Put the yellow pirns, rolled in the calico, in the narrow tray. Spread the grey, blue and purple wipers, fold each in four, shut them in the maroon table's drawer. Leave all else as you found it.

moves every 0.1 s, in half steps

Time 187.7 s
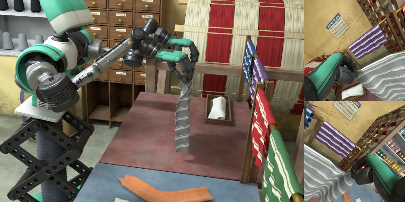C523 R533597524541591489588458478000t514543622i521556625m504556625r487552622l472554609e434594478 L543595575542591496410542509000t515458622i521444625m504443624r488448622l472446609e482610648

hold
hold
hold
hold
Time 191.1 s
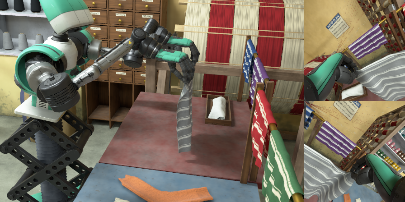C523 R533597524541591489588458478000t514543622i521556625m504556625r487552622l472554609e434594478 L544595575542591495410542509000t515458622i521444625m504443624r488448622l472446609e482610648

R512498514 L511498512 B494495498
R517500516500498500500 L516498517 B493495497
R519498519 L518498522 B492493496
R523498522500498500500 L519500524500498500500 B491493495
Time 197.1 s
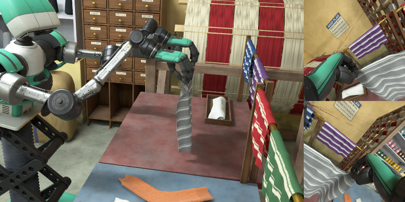C523 R533597524541591490588458479000t514543622i521556625m504556625r487552622l472554609e431614501 L543595575542591496410542508000t515458622i521444625m504443624r488448622l472446609e456608636

hold
hold
hold
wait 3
R504500498 L503500501
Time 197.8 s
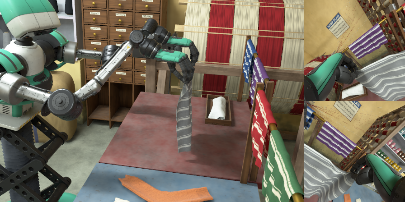C523 R533597525541591490588457479000t514543622i521556625m504556625r487552622l472554609e431614501 L543595575542591496410542508000t515458622i521444625m504443624r488448622l472446609e456608636

R508500498e499490494 L508502498
R516500496499500498500e499482489 L516504496499502498500
R524500490498500496500e501482493 L523508497500502496500
R534502487500500496500 L532512496500504496500
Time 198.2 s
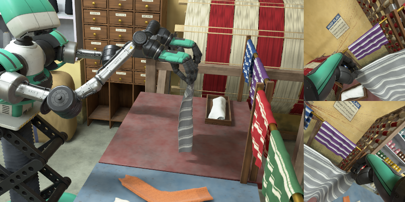C523 R537597523542590489587456479000t514543622i521556625m504556625r487552622l472554609e431611500 L547596574543590496410544509000t515458622i521444625m504443624r488448622l472446609e456608635

R536504487499500494500 L537516494499504494500
R519516492499500494500 L528522494499504494500
R490532498499500494500 L510534497498504492500
R463540504499500494500 L482538505499502494500
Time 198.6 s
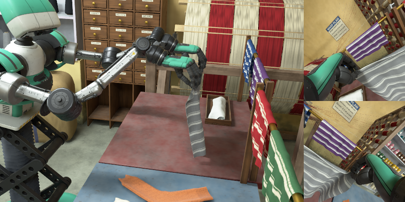C523 R539602522546588489586453479000t514543622i521556625m504556625r487552622l472554609e431613500 L552602573547588494413547512000t515458622i521444625m504443624r488448622l472446609e456610634

R449540507e473562476 L457538509
R444540510498500496500 L445536511500500496500
R442542511 L444540510
R444546510499500498500 L445542511499500498500
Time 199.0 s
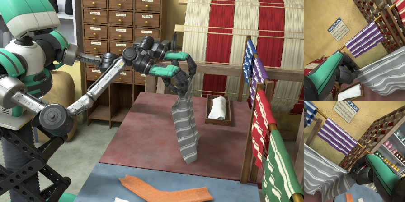C523 R528610524549587488584450480000t514543622i521556625m504556625r487552622l472554609e425625494 L542610575549587493414550511000t515458622i521444625m504443624r488448622l472446609e453620642

R446550509 L445544511499500498500
R446552509499500498500 L444546510
R444554510 L444548510e478532539
R444556510499500498500 L445550511502500499500e476530540
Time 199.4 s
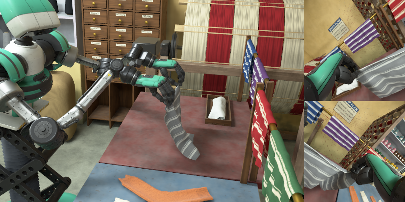C523 R517621526550586488583448480000t514543622i521556625m504556625r487552622l472554609e417635490 L531619577551586493415551511000t515458622i521444625m504444624r488448622l472446609e448628650

R447556510 L445550511501500497500e473530539
R448554509499500498500 L447552510
R447556510e455532479 L447552510499500498500
R446556509499500498500e452530478 L446552509
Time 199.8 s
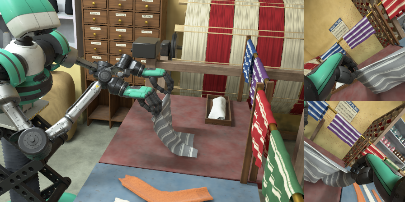C523 R506632528552585488582447481000t514543622i521556625m504556625r487552622l472554609e408643486 L520630579553585493416553511000t515458622i521444625m504444624r488448622l472446609e442634658

R446556509e451528481 L444550510499500498500
R446556509499502498500e450528483 L447550510
R447556510 L447552510501500497500
R447556510499500498500 L447552510
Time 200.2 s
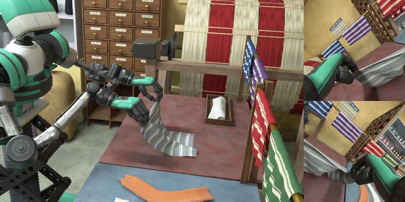C523 R495643530553584487582446480000t514543622i521556625m504556625r487552622l472554609e398649482 L509640581554584493417555511000t515458622i521444625m504444624r488448622l472446609e435639665

R448556509 L445552511501500497500
R447556510499500498500 L447552510
R446556509499500498500 L446552509
R447554510499500498500 L447552510499500498500
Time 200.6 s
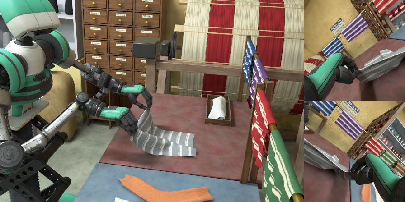C523 R484654532554583487581444481000t514543622i521556625m504556625r487552622l472554609e387653480 L498651583555583492418556511000t515458622i521444625m504444624r488448622l472446609e428643670

R448552509499500498500e454508486 L447550510e468508526
R450548509498500496500 L448548509501500497500
R452542508500500496500 L452542508501500497500
R455538508500500496500 L455540508500500496500
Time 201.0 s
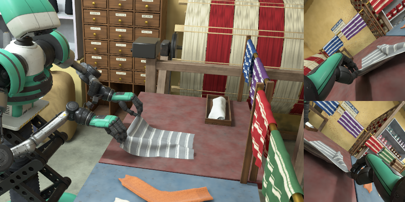C523 R474664534557581487579442481000t514543622i521556625m504556625r487552622l472554609e378655477 L488660585557582492419558511000t515458622i521444625m504444624r488448622l472446609e421645675

R457534509498500496500 L456536507500500496500
R459530508498500496500 L459532508500500496500
R461526507500500496500 L461528507500500496500
R463524506499500494500 L463528506499500494500
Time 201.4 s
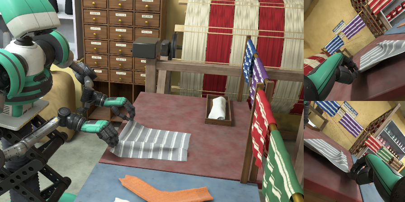C523 R466669535559579486577439481000t514543622i521556625m504556625r487552622l472554609e370656476 L480667587560580492421561511000t515458622i521444625m504444624r488448622l472446609e415647678

R463524506497500495500e476496493 L464526505499500494500
R463522506498500496500 L467522506499500494500
R464520505498500496500 L469520505500500496500
R467518506 L469518505
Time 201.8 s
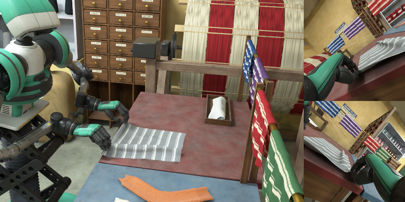C523 R459674537562577485575436482000t514543622i521556625m504556625r487552622l472554609e365655475 L473671588563577491424564510000t515458622i521444625m504444624r488448622l472446609e410648680

R472516506501500497500 L472516506501500497500e490498507
R473512505 L476514506
R477512503 L480512504
R481508503 L481508503
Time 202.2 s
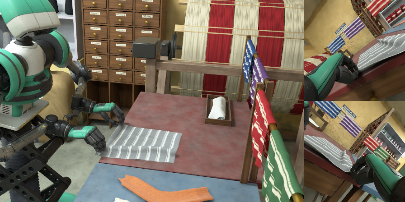C523 R454676537562577486575436482000t514543622i521556625m504556625r487552622l472554609e361655475 L468674589564576491424565510000t515458622i521444625m504444624r488448622l472446609e408648681

R486508503 L486506503
R489504501 L490506503
R494504501498500501500
L498500501
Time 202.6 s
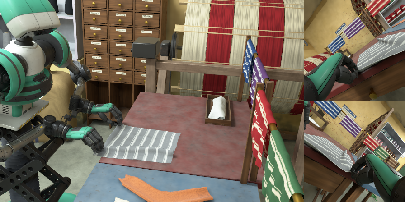C523 R452677538562577485575436482000t514543622i521556625m504556625r487552622l472554609e360655475 L467675589564576492424564510000t515458622i521444625m504444624r488448622l472446609e407648682

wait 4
Rt501501500i499499500m500501500r500503500l500503500
Rt501492501i500505500m500506500r500508500l500507500
Rt501486502i500509501m500509501r500509500l500511500
Rt501486502i500509501r500508500l500509500
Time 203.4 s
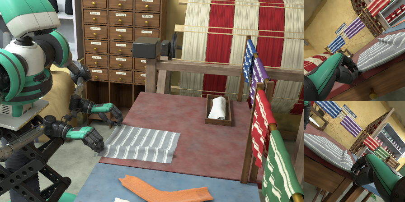C523 R452677538562577485575436482008t515537623i521560625m504561625r487559622l472560609e360655475 L467675589564577492424564510000t515458622i521444625m504444624r488448622l472446609e407648682

Rt500491501r500507500l500507500
Ri500502500l500504500
hold
hold
hold
